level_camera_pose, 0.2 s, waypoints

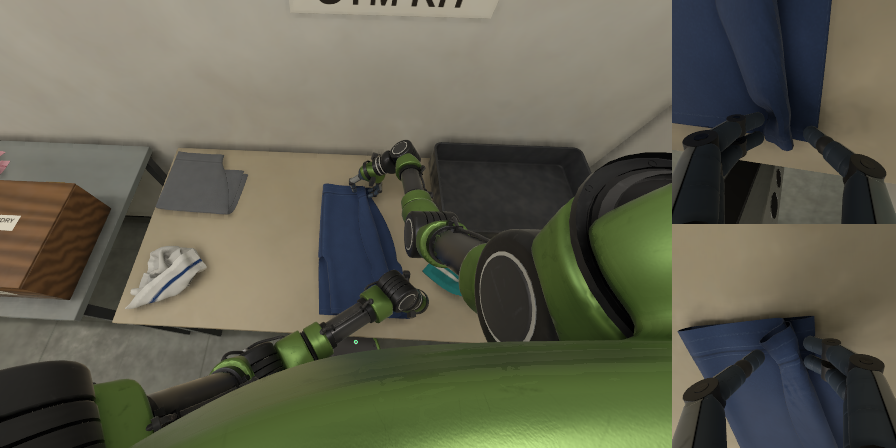R 99 898 573, -19 98 1, 98 19 -9, 43, tips 0 -30 146, 12 29 147, -12 30 147. L 188 898 148, -10 99 1, 99 10 -5, 42, tips 0 30 145, 12 -30 146, -12 -29 146. Base. Head -16 64. Camera 934, 0 90 44, 100 0 0
R525724393481598501598519491043t500500500i500500500m500500500 L547724287490599501599510495042t500500500i500500500m500500500 B500500500 E500500

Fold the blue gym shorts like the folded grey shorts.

R526724393486599501599514491042 L548724287496600501600504495042t500501500
